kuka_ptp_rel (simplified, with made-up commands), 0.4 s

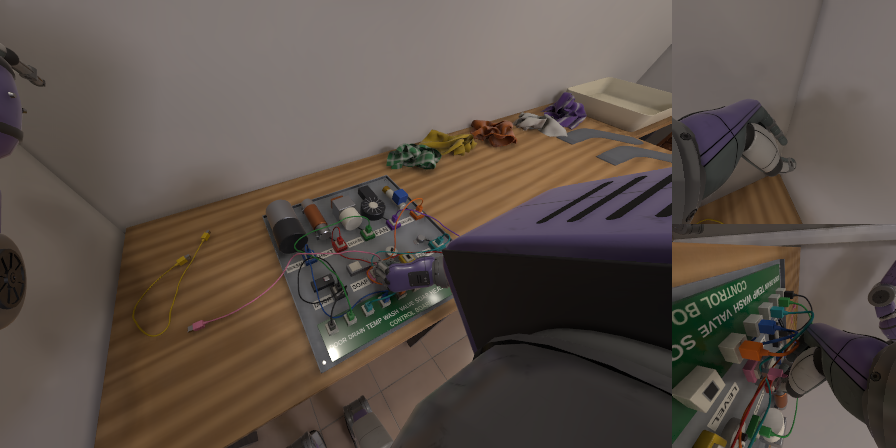R joints -38 45 15 121 109 -29 -144, 293 -270 906, 82 1 -57, 0 100 3, 3, tips 15 34 124, 16 59 125, 7 44 66, -10 41 60. L joints 86 10 -23 68 -8 -96 95, 701 225 1284, 66 -16 -73, -24 -97 0, 13, tips 15 -27 125, 15 -66 125, 6 -43 74, -10 -40 66. Torso joints 518. Base. Head -28 50. Camera 96 -36 1410, 57 -30 -76, -47 -88 0

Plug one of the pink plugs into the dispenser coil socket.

R: PTP_REL {A1 -0.14, A2 -0.29, A3 0.88, A4 -0.36, A5 0.58, A6 -0.93, A7 -0.47}
R: GRIP(0.0)
L: PTP_REL {A1 -0.04, A2 0.04, A3 0.02, A4 0.11, A5 0.02, A6 -0.05, A7 -0.02}
L: GRIP(13.0)
